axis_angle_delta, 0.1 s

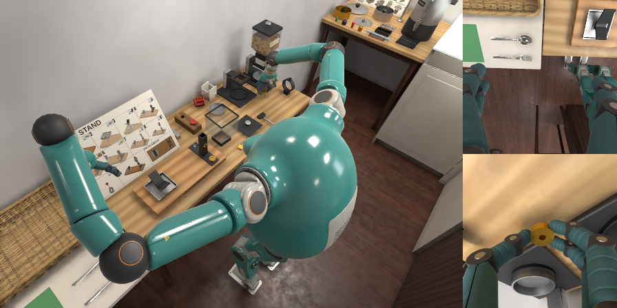R 492 -526 42, 16 -8 -98, 56 83 2, 20, tips 0 -18 144, 12 19 146, -12 19 146. L 333 494 380, 0 -1 -100, 0 -100 1, 126, tips 0 75 145, 12 -74 147, -12 -74 147. Base. Camera -196 552 1059, 40 -48 -79, -73 -68 4

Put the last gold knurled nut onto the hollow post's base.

right position: -1.0 5.1 1.0; rotation: 0.19 0.10 -0.98 6.7; gripper: 0.5; thumb: 0.0 1.4 -0.5; index: 0.0 -1.2 -0.4; middle: 0.0 -1.2 -0.4
left position: 0.0 0.0 -0.1
base: 0.0 0.0 0.0
